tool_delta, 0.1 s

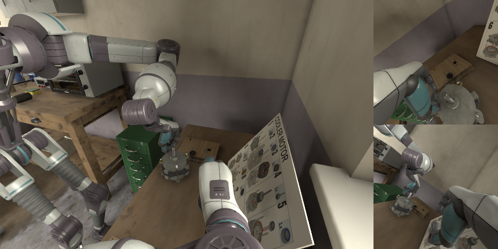R 47 366 294, 7 82 56, 10 -57 82, 19, tips 24 31 133, 25 86 135, 8 54 93. L -86 454 574, 0 100 -1, -45 -1 -89, 0, tips 24 -44 133, 27 -70 136, 9 -54 92. Base. Camera 535, -2 51 86, 100 4 0

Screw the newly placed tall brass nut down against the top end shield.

R501500500t500499500i500500500m500501500 L500500501501500500501t500497498i501503497m500500498 B500500500
